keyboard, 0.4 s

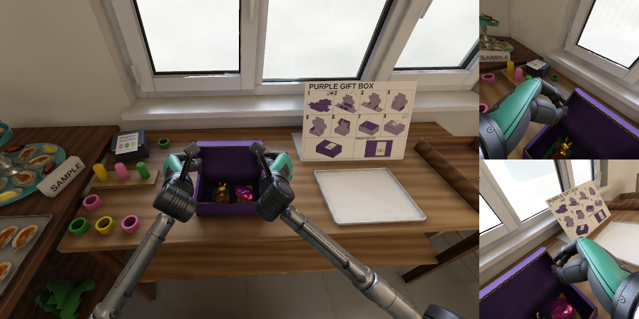R 69 422 430, -41 57 71, 83 -8 55, 2, tips 21 42 123, 25 62 128, 6 56 125, -10 43 56, -22 41 51. L -125 424 424, 40 57 72, 85 7 -52, 2, tips 22 -40 123, 26 -59 127, 8 -54 125, -10 -43 56, -22 -42 51. Base. Head -3 40. Camera 589, 0 70 72, 100 0 0

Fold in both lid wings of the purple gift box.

R> d3 f43 s30 i10 x2 L> a2 f42 s31 i10 x2
